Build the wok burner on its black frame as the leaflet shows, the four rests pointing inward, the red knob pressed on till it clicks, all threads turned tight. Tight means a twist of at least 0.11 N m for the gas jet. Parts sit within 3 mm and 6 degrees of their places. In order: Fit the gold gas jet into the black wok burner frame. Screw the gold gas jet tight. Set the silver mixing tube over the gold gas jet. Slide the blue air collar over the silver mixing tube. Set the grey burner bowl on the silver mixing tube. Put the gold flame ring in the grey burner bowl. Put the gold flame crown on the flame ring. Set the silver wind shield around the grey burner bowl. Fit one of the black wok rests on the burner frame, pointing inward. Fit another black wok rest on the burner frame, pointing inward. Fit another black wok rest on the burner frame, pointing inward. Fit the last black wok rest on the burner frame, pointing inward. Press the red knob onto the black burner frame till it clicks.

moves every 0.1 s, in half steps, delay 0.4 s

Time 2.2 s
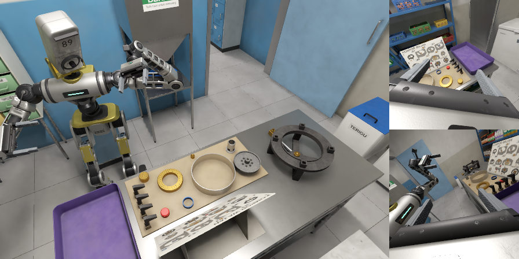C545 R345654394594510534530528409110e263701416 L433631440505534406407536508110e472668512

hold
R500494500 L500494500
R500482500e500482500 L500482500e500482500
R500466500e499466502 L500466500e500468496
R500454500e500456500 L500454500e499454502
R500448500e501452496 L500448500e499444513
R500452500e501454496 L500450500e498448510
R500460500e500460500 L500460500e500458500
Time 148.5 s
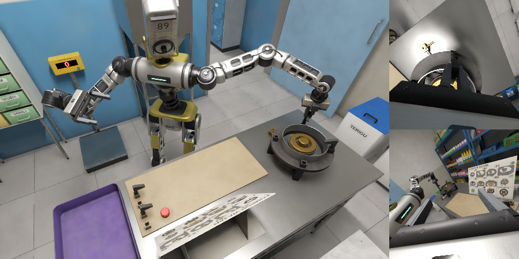C545 R410636410597510480478528407110e352682471 L643689457504599514595500468014e583621491

L500512500
L499506502
hold
hold
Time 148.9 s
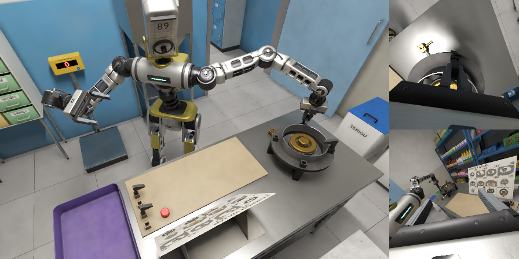C545 R410636410597510480478528407110e352682471 L643694457504599513595500468014e583623490

hold
hold
hold
L500500500500500500512
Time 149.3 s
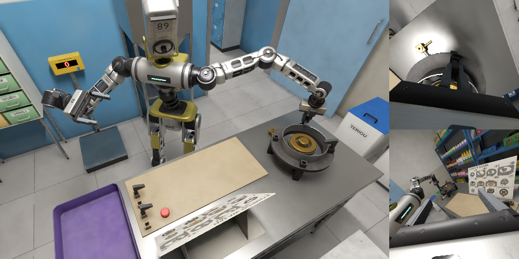C545 R410636410597510480478528407110e352682471 L643696457504599513595500468014e584624490

hold
L500500500
hold
L500492500
L500478500
L496460499500504500500
L490442494500514500500e491478512
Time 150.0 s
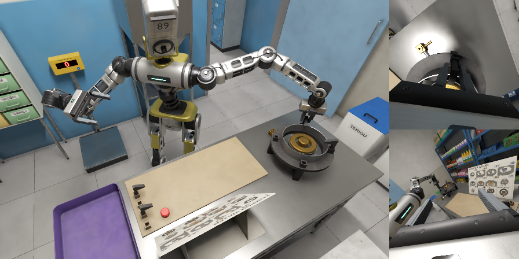C545 R410636410597510480478528407110e352682471 L643696457504599513595500468026e584624490

L475442486503524499504e489476517
L456460475503530499500
L444478468502534501500
L438490466500536500500
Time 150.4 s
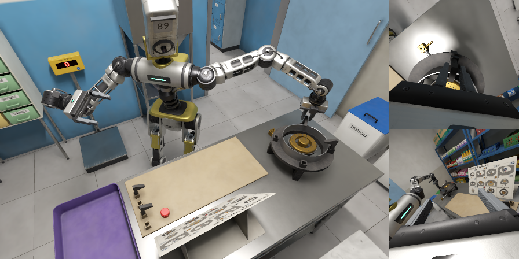C545 R410636410597510480478528407110e352682471 L643691457505599513594500467026e583621491

L436498465500538500500
L436502465502536501500
L435506462502536501500
L437508463501536498500
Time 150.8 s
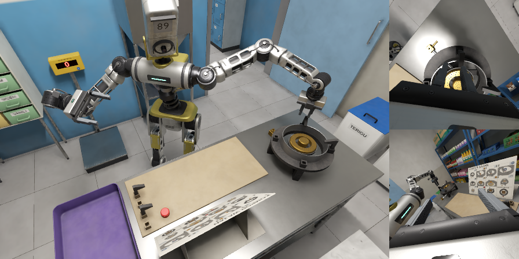C545 R410636410597510480478528407110e352682471 L632681451509599513583500444030e579615497

L436508465500536500500e498500506
L436510465500536500500e501506503
L437510463500536500500
L435510462500536500500
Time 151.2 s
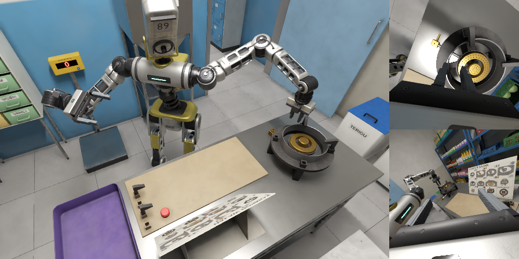C545 R410636410597510480478528407110e352682471 L620682444512599511566500425030e577612499

L435510462500536500500
L437510463501536498500
L437508463501536498500
L435508462500538500500
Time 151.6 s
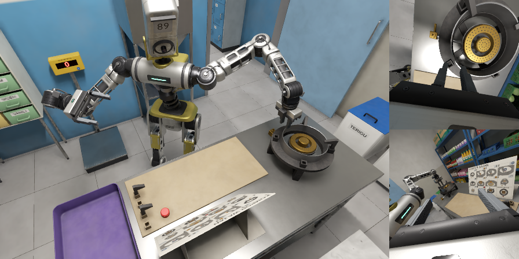C545 R410636410597510480478528407110e352682471 L604684435516598507540500408030e577612498

L434510464500536500500
L436510465500536500500e515518472
L437510463500536500500
L435510462498536499500
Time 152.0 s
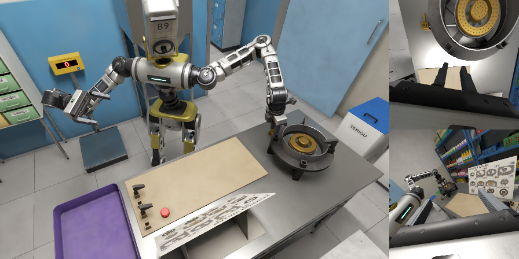C545 R410636410597510480478528407110e352682471 L589686426519598503512500401030e579613494

L434510464501536498500
L435508462501536498500
L435508462498536499500
L434510464498536499500
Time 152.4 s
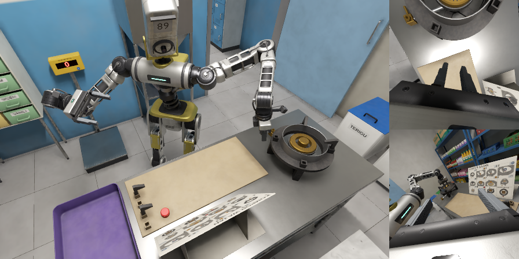C545 R410636410597510480478528407110e352682471 L575688418520598497484500401030e582617487

L434510464498536499500
L435510462500538500500
L435508462500538500500
L435508462498536499500
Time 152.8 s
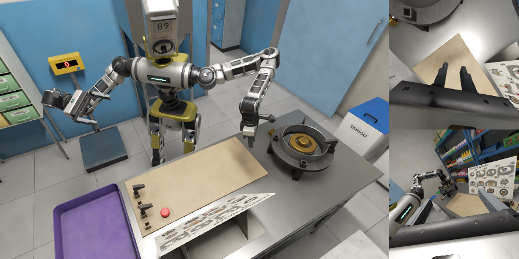C545 R410636410597510480478528407110e352682471 L560690410520598491457500410030e585622475

L434510464498536499500
L434510464498536499500
L435510462498536499500
L433508462498536499500
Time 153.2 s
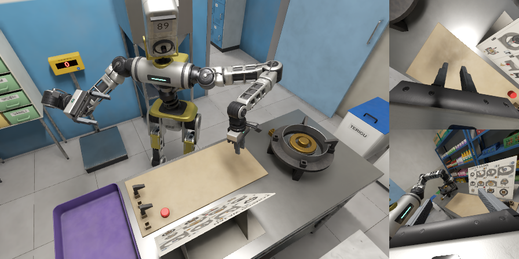C545 R410636410597510480478528407110e352682471 L548692403517598486436500423030e586630464

L433508464498536499500
L433508464498536499500
L433510464498536499500
L434510464498536499500e456534447
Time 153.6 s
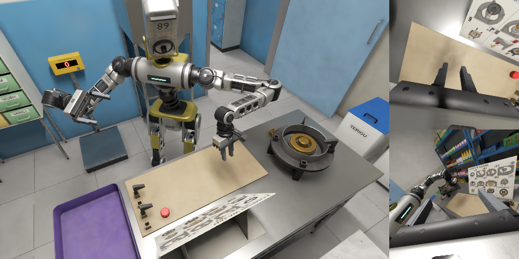C545 R410636410597510480478528407110e352682471 L531694394512597480415500447030e581648446

L434510464498536499500
L432508465497536501500
L432508465497536501500
L433508464497536501500
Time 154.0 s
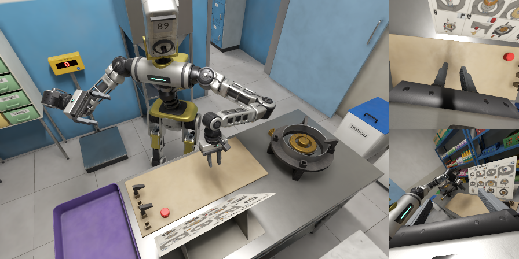C545 R410636410597510480478528407110e352682471 L516696385507597477404501473030e572659433

L433510464497536501500
L434510466497536501500
L434508466497536501500
L432508465497538501500
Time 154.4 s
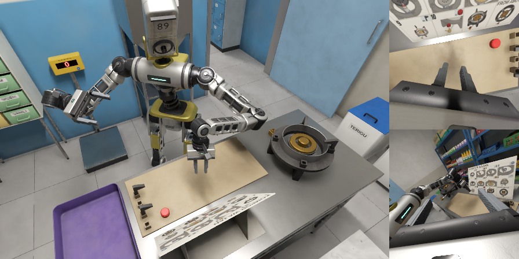C545 R410636410597510480478528407110e352682471 L503698378501597475400500497030e564663425

L432508465497536501500
L434510466497536501500
L434508466497536501500
L434508466497536501500
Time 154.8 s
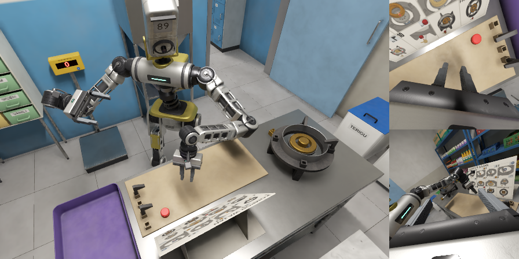C545 R410636410597510480478528407110e352682471 L488700371493596474403500525030e553667417

L432508465497536501500
L433510468499536502500
L434508466499536502500
L434508466497536501500
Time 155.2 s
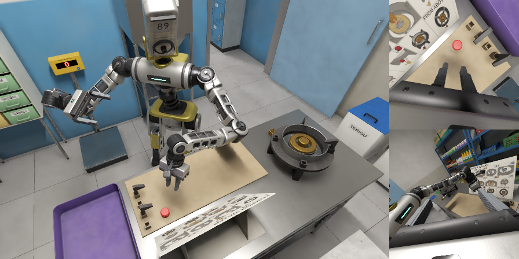C545 R410636410597510480478528407110e352682471 L471702362485596476416500554030e538667410

L440508471497532501500
L455506478497526501500
L464504482499520502500
L468504483499518502500
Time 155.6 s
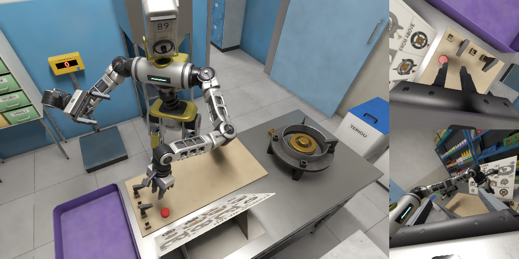C545 R410636410597510480478528407110e352682471 L456704354478596481435500576030e524666405

L475504488497514501500
hold
L499498497
hold
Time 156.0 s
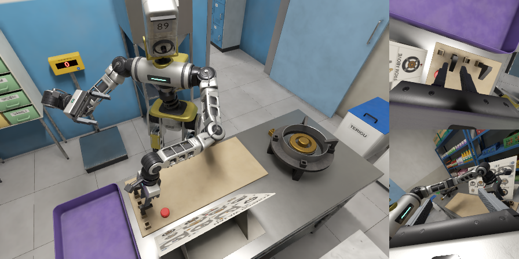C545 R410636410597510480478528407110e352682471 L446705349474595485450500587030e513663404

hold
hold
hold
hold
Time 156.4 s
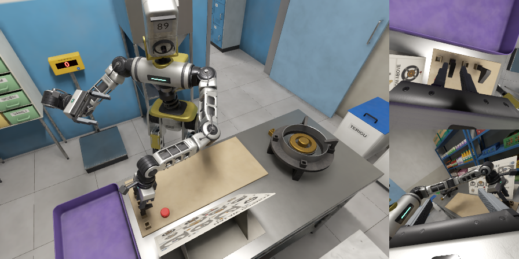C545 R410636410597510480478528407110e352682471 L444706348473595486454501589030e512663404

L501502498
hold
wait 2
L500510500502500501500
L500524500
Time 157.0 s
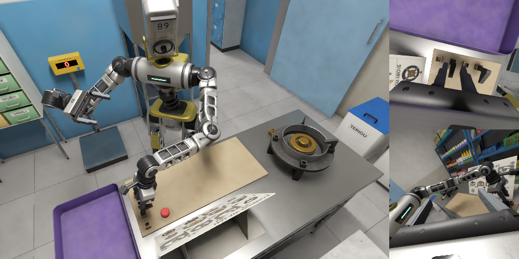C545 R410636410597510480478528407110e352682471 L444706348473595485454501589030e512663404

L500540500
L500550500
L500544500
L500530500
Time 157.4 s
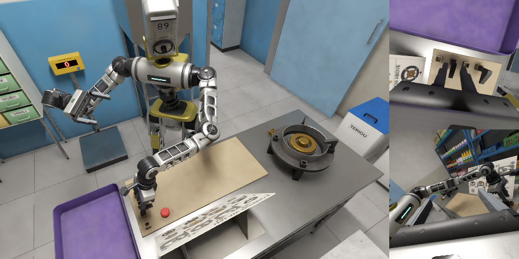C545 R410636410597510480478528407110e352682471 L444708348473595486454500589030e511664404

L500518500
L500508500
L500504500
hold
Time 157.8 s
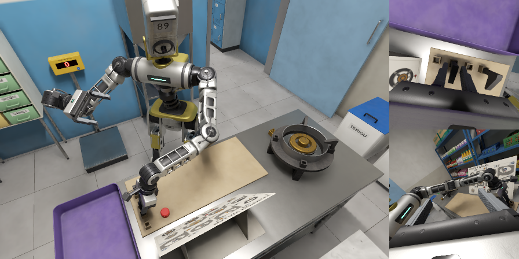C545 R410636410597510480478528407110e352682471 L444717348473595486454500589030e511667405

hold
L500498500499500502470
hold
hold
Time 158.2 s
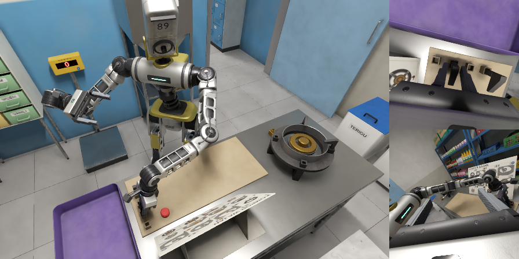C545 R410636410597510480478528407110e352682471 L444719348473595486454500589030e511668406

hold
hold
L500488500
L503470499
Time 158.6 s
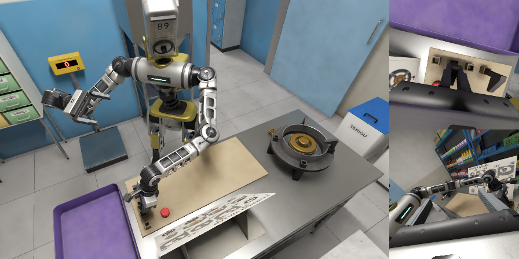C545 R410636410597510480478528407110e352682471 L444718348472595486454500589013e511668406

L514444503500498500500
L531430508500494500500
L563440515501490498500
L583456523500490500500
L596472528502488501500
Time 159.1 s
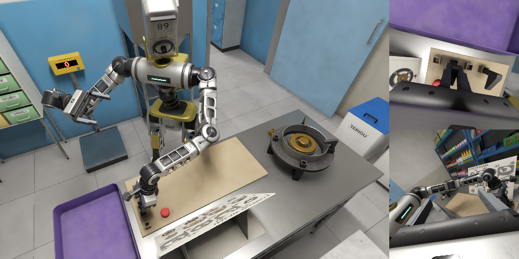C545 R410636410597510480478528407110e352682471 L444712348472595486454500589014e513666405

L600480530502488501500
L600486530501488498500
L600488530501488498500
L600490530502488501500
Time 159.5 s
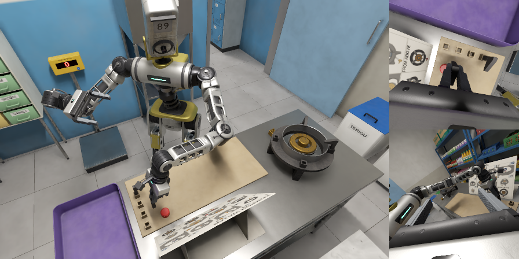C545 R410636410597510480478528407110e352682471 L461702353473595483447500585013e531664407

L603490528502488501500
L603488528500488500500
L600488530500488500500
L600490530500488500500
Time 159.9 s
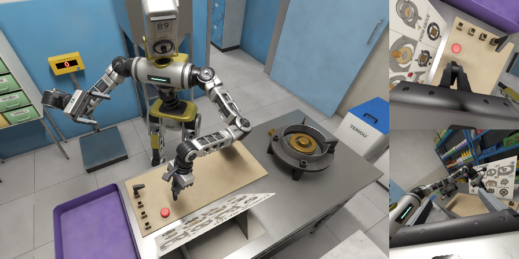C545 R410636410597510480478528407110e352682471 L481699358475595481440500580013e546664412

L601490528500488500500
L601488528502488501500
L600488530503488499500
L600488530501488498500
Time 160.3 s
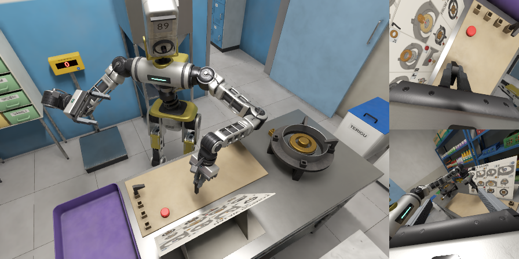C545 R410636410597510480478528407110e352682471 L503697365477595479433500574013e564660424

L599490527500488500500
L601488528500488500500
L601488528500488500500
L600488530500488500500
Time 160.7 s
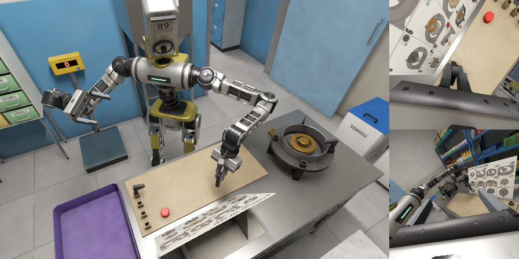C545 R410636410597510480478528407110e352682471 L526695371479595478426499567013e578651440

L600490530501488498500
L601490528501486498500
L601488528501486498500
L600488530500488500500
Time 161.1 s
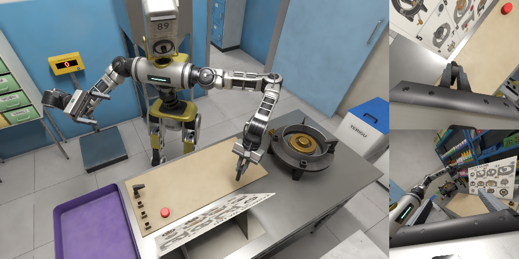C545 R410636410597510480478528407110e352682471 L548692377481595475420499560013e585638456

L600488530500488500500
L601488528501488498500
L601488528501488498500
L600490530500488500500
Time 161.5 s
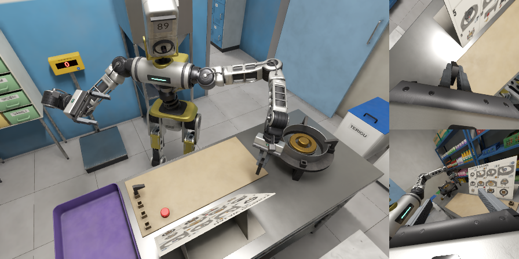C545 R410636410597510480478528407110e352682471 L573690385484595474414499551013e585626470

L600490530500488500500
L600488530501488498500
L594488528501488498500e503514497
L578492521500490500500
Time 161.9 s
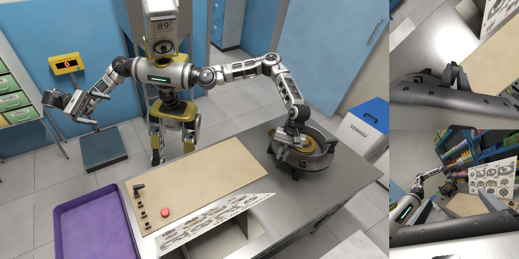C545 R410636410597510480478528407110e352682471 L596688391486595472409499542013e585624475

L560494517500492500500
L546494513501494498500
L534496511501496498500
L519498505
